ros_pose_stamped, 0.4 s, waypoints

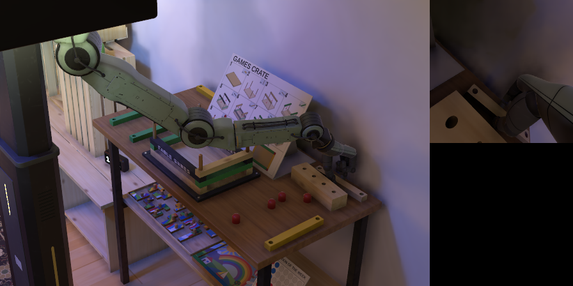R 778 -372 22, 0 -17 -99, 100 -2 0, 8, tips 19 36 149, 21 75 150, 8 52 80, -13 49 71. Base. Camera -658 -1615 1289, 51 68 -52, 80 -60 0
pose: {position: {x: 0.7783, y: -0.3725, z: 0.0221}, orientation: {x: 0.711, y: 0.698, z: -0.059, w: 0.061}}
gripper: {position: 0.0084}
thumb: {thumb_x: 0.0192, thumb_y: 0.0359, thumb_z: 0.1487}
index: {index_x: 0.0208, index_y: 0.0747, index_z: 0.1503}
middle: {middle_x: 0.0083, middle_y: 0.0520, middle_z: 0.0802}
ring: {ring_x: -0.0134, ring_y: 0.0494, ring_z: 0.0710}
base: {forward: 0.0000, left: 0.0000, turn_left: 0.000}

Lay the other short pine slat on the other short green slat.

pose: {position: {x: 0.7784, y: -0.3732, z: 0.0662}, orientation: {x: 0.711, y: 0.698, z: -0.059, w: 0.062}}
gripper: {position: 0.0000}
thumb: {thumb_x: 0.0217, thumb_y: 0.0593, thumb_z: 0.1416}
index: {index_x: 0.0248, index_y: 0.0520, index_z: 0.1422}
middle: {middle_x: 0.0083, middle_y: 0.0530, middle_z: 0.0765}
ring: {ring_x: -0.0134, ring_y: 0.0505, ring_z: 0.0676}
